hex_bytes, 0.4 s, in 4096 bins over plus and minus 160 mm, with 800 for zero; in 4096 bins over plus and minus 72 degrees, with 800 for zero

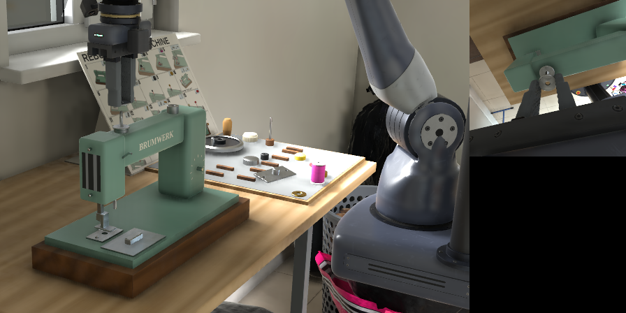R -174 278 1207, 0 100 0, 46 0 89, 25. Base. Camera 558, 1 29 96, 100 -4 0

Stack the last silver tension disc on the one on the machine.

8097E780D800800800FF3800800800
